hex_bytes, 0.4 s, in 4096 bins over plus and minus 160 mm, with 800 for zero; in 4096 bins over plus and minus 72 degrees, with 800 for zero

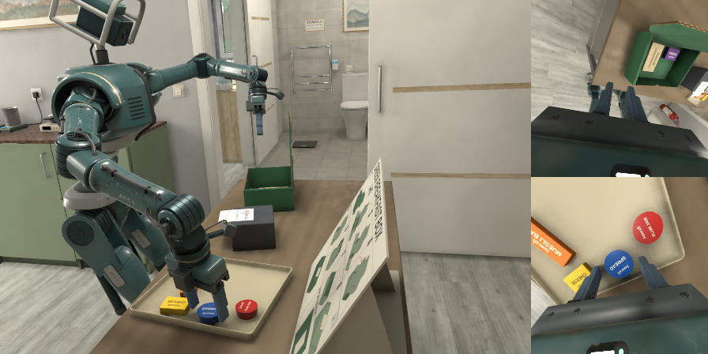R -142 490 714, 9 98 15, 81 2 -58, 66. L -43 339 1561, -2 94 -34, -1 -34 -94, 24. Base. Camera 522, -2 31 95, 100 6 0

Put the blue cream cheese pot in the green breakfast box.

7E680388C80C8037ED656800800800800800800C83800800800
